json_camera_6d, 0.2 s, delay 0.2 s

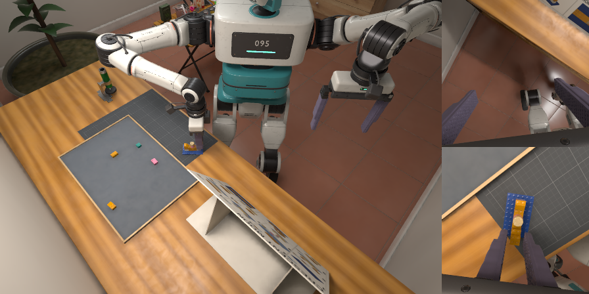R -81 -18 1039, 0 60 80, -1 -80 60, 27. L 328 -60 754, 0 60 80, -100 -6 5, 128. Base. Camera 1665, 0 -60 -80
{"right": {"position": [-0.081, -0.018, 1.039], "rotation": [-1.000, 0.013, -0.006, -0.014, -0.800, 0.600], "gripper": 0.027}, "left": {"position": [0.328, -0.060, 0.754], "rotation": [-0.073, 0.796, -0.601, -0.997, -0.058, 0.045], "gripper": 0.128}, "base": [0.000, 0.000, 0.000]}

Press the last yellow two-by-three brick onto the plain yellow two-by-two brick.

{"right": {"position": [-0.113, -0.026, 1.023], "rotation": [-0.996, 0.075, -0.052, -0.091, -0.797, 0.597], "gripper": 0.027}, "left": {"position": [0.328, -0.059, 0.754], "rotation": [-0.073, 0.796, -0.601, -0.997, -0.058, 0.045], "gripper": 0.128}, "base": [0.000, 0.000, 0.000]}
